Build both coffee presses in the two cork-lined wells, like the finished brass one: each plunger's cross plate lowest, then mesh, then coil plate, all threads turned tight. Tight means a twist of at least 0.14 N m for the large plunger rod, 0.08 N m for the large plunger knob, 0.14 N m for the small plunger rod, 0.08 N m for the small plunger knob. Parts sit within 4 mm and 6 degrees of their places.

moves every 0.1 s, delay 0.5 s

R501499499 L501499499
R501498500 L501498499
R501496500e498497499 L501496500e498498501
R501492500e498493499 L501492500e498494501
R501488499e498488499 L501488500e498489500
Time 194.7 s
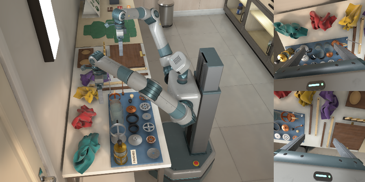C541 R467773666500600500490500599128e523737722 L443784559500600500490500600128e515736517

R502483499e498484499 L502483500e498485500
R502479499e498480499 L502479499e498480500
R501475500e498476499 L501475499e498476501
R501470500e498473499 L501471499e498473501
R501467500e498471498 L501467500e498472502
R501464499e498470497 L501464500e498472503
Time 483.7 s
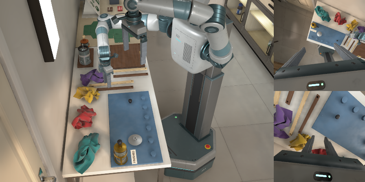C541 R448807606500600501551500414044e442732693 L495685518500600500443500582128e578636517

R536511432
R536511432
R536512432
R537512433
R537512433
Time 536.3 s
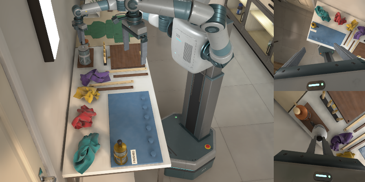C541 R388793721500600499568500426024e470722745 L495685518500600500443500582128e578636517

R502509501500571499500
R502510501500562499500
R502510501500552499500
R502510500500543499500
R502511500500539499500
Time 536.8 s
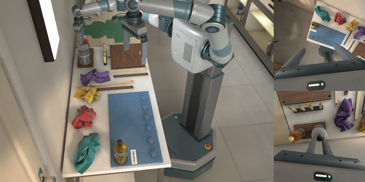C541 R387793722499600500476499403024e470723745 L495685518500600500443500582128e578636517

R502511500500538499500
R502511501500538499500
R502512501500538499500
R502512501500536499500
R502512501500527499500
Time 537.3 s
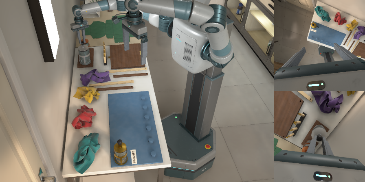C541 R387793722499600500411499454024e470722745 L495685518500600500443500582128e578637517

hold
R501512501
hold
hold
hold
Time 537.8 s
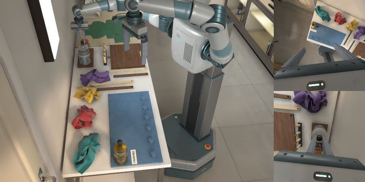C541 R388793722499600500400499502024e470722745 L495685518500600500443500582128e578637517

R501506501
R501501501500501499513
R501500501
hold
hold
R503493499
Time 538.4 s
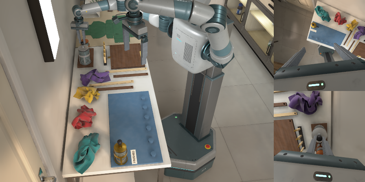C541 R388793722499600500401499511024e470723745 L495685518500600500443500582128e578637517

R503485499
R502474499500500500533
R501458500
R505446500
R517441502
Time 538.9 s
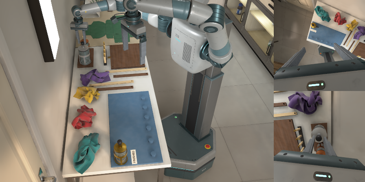C541 R388794722500600500401500511037e470723745 L495685518500600500443500582128e578636517

R531444503
R541456505
R544469505
R538483504
R529491503
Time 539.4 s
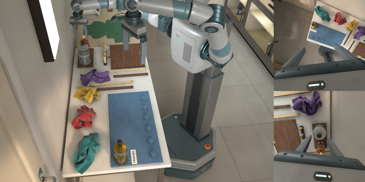C541 R388781722500600500401500511070e470721745 L494685518500600500443500582128e578636517

R518496501
hold
R504499499500500500500
hold
hold
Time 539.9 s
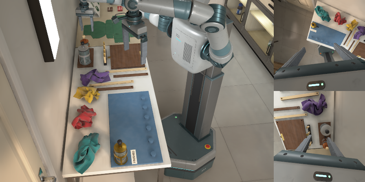C541 R402767724500600500401500511070e479720753 L495685519500600500443500582128e578636517

hold
hold
hold
hold
hold
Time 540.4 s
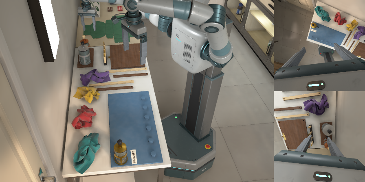C541 R405766724500600500401500511070e481720755 L495685518500600500443500582128e578636517

hold
hold
hold
hold
hold
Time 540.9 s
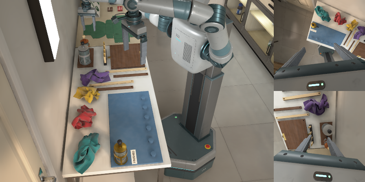C541 R405766724500600500401500511070e481720755 L495685518500600500443500582128e578636517

done
